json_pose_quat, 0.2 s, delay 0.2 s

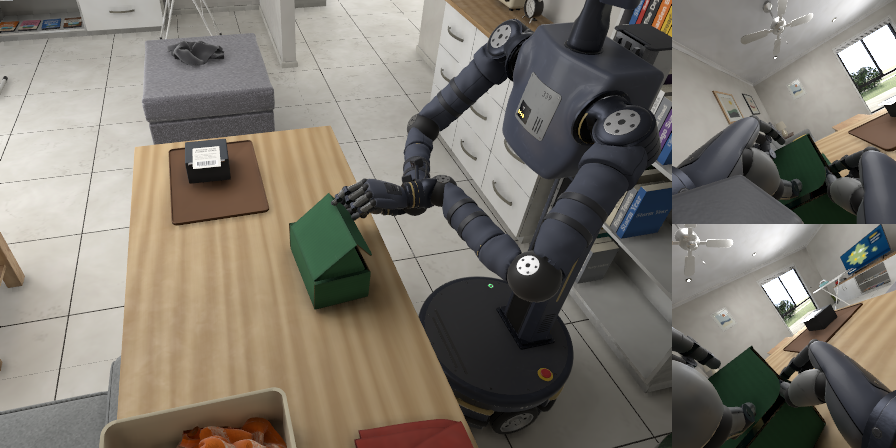R 597 -13 91, 87 45 -22, 49 -85 21, 0, tips 22 43 123, 16 56 127, 6 45 63, -10 43 56, -22 42 51. L 573 39 154, 74 -15 -65, -67 -6 -74, 39, tips 15 -9 124, 15 -84 125, 6 -43 74, -10 -40 66, -22 -39 59. Base. Camera 837 919 927, -20 -72 -67, -97 24 3
{"right": {"position": [0.597, -0.013, 0.091], "rotation": [0.081, -0.734, -0.266, -0.620], "gripper": 0.000, "thumb": [0.022, 0.043, 0.123], "index": [0.016, 0.056, 0.127], "middle": [0.006, 0.045, 0.063], "ring": [-0.010, 0.043, 0.056], "little": [-0.022, 0.042, 0.051]}, "left": {"position": [0.573, 0.039, 0.154], "rotation": [0.232, -0.639, 0.647, -0.346], "gripper": 0.039, "thumb": [0.015, -0.009, 0.124], "index": [0.015, -0.084, 0.125], "middle": [0.006, -0.043, 0.074], "ring": [-0.010, -0.040, 0.066], "little": [-0.022, -0.039, 0.059]}, "base": [0.000, 0.000, 0.000]}

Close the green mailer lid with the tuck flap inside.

{"right": {"position": [0.597, -0.013, 0.087], "rotation": [0.085, -0.737, -0.268, -0.615], "gripper": 0.001, "thumb": [0.028, 0.069, 0.109], "index": [0.022, 0.028, 0.114]}, "left": {"position": [0.575, 0.039, 0.152], "rotation": [0.234, -0.639, 0.647, -0.346], "gripper": 0.041, "thumb": [0.015, -0.008, 0.124], "index": [0.015, -0.083, 0.125]}}
